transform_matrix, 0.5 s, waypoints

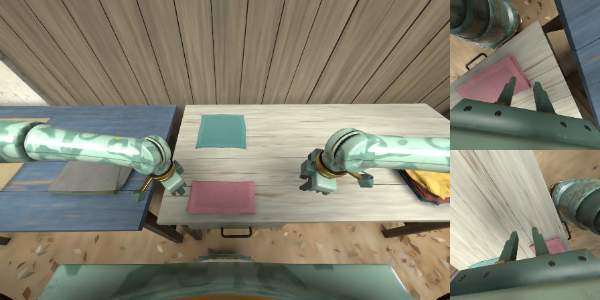R 353 -257 932, 14 1 -99, -96 27 -13, 29. L 352 162 895, 5 -5 -100, 70 71 0, 37. Base. Head 0 52. Camera 137 0 1380, 61 0 -79, 0 -100 0
right matrix: -0.263 -0.955 0.136 0.353 -0.964 0.267 0.013 -0.257 -0.048 -0.128 -0.991 0.932; gripper: 0.029
left matrix: -0.709 0.704 0.053 0.352 0.702 0.711 -0.052 0.162 -0.074 0.000 -0.997 0.895; gripper: 0.037
base: 0.000 0.000 0.000
head: -0.001 0.909

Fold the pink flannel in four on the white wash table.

left matrix: -0.909 0.417 0.018 0.363 0.412 0.903 -0.124 0.147 -0.067 -0.105 -0.992 0.867
